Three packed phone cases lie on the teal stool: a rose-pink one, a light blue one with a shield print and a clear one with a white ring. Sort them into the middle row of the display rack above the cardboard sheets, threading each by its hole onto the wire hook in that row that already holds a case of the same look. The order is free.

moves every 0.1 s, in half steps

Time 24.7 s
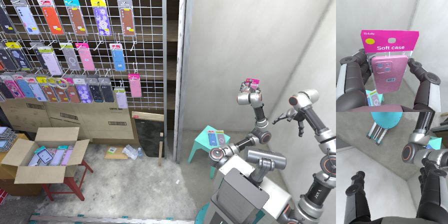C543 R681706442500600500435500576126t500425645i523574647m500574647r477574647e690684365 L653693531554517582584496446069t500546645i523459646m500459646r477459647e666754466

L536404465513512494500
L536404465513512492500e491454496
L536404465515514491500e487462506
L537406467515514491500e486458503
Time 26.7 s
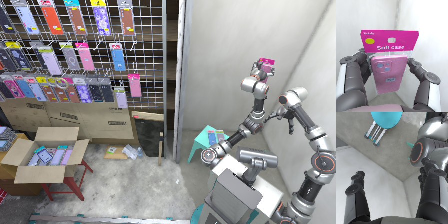C543 R666706446500600500430500572126t500425645i523574647m500574647r477574647e681684369 L652648517566493575575500434069t500546645i523459646m500459646r477459647e644731468

B472527528
B470532532
B467537535
B465541538
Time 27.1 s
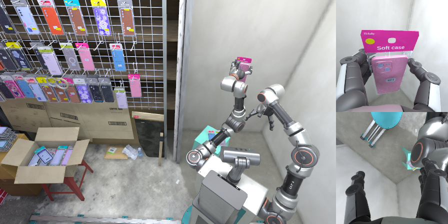C543 R638706453500600500423500564126t500425645i523574647m500574647r477574647e661684377 L616648522558493581581500442069t500546645i523459646m500459646r477459647e615731472

B463545541
B462549544
B462553545
B462556547
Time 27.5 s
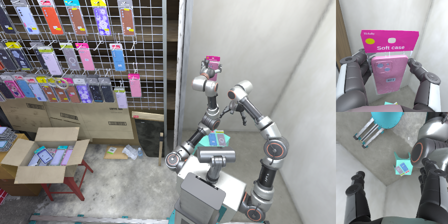C543 R597706461500600500415500553126t500425645i523574647m500574647r477574647e632684389 L566648526547493588588500453069t500546645i523459646m500459646r477459647e574731477

B464559548
B465562549
B467563549
B470564549
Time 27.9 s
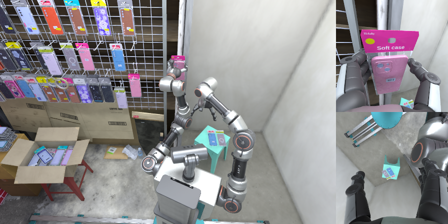C543 R551706467500600500408500540126t500425645i523574647m500574647r477574647e597684401 L511648527533493594594500467069t500546645i523459646m500459646r477459647e526731479

B472565548
B475565547
B479563545
B482560544
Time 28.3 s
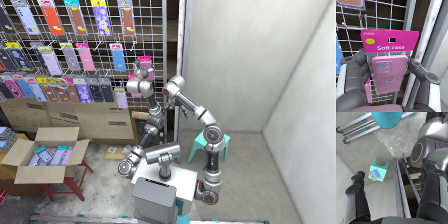C543 R507706472500600500404500526126t500425645i523574647m500574647r477574647e561684412 L458648525519493598598499481069t500546645i523459646m500459646r477459647e480731479

B485557542
B488554539
B490550536
B493545532
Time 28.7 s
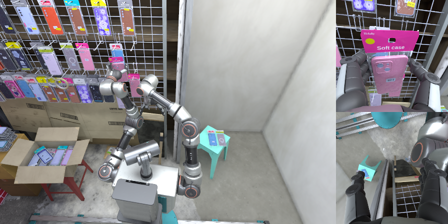C543 R471706474500600500401500515126t500425645i523574647m500574647r477574647e531684420 L416648521507493599600499493069t500546645i523459646m500459646r477459647e442731477

B495540529
B496535525
B497529521
B498523517
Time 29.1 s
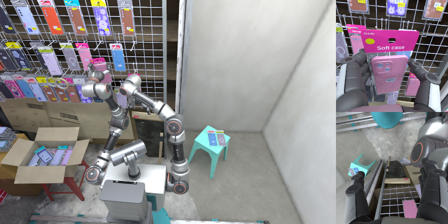C543 R448706474500600500400500508126t500425645i523574647m500574647r477574647e511684425 L390648517500493600600499500069t500546645i523459646m500459646r477459647e418731475

B500516512
B500510508
hold
hold
